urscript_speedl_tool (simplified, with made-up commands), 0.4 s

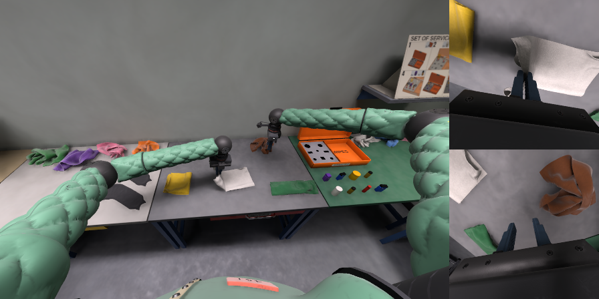R 277 640 685, 0 100 0, 17 0 98, 35. L -35 684 513, -13 99 -2, 97 13 19, 6. Base. Head -5 44. Camera 1581, 0 70 71, 100 0 0

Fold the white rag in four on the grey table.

right: speedl(in_tool([0.000, 0.000, 0.000, 0.00, 0.00, 0.00]), a=5)
right: rq_move(173)
left: speedl(in_tool([-0.001, 0.076, -0.044, 0.18, 0.02, 0.02]), a=5)
left: rq_move(246)
set_base([0.000, 0.000, 0.000])
set_head([0.00, 0.00])
